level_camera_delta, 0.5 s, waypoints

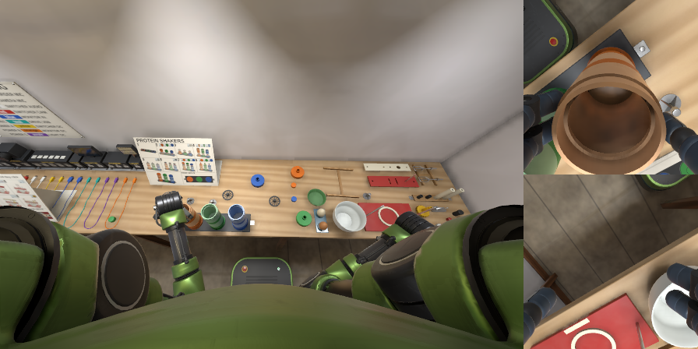R 519 755 93, 0 100 0, -88 0 48, 88, tips 0 -53 145, 12 52 147, -12 52 147. L -368 791 262, 0 100 0, -74 0 68, 70, tips 0 43 145, 12 -44 147, -12 -43 147. Base. Camera 968, 0 86 51, 100 0 0

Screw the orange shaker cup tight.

R500500500500500500501t500500500i500501500m500500500 L500499501501521500505t500503500i500497500m500497500 B500500500
